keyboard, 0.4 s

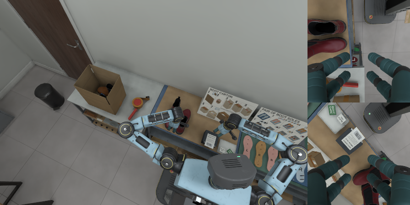R 453 1090 317, 0 100 0, -89 0 -46, 28, tips 18 -22 131, 19 22 131, -19 22 131, -19 -22 131. L 134 1089 361, 0 100 0, -44 0 -90, 29, tips 18 23 131, 19 -22 131, -19 -23 131, -19 22 131. Base. Camera 1482, 0 89 45, 100 0 0

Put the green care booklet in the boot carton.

R> d1 s1 L> d1 s1 B 4 -102 0.0
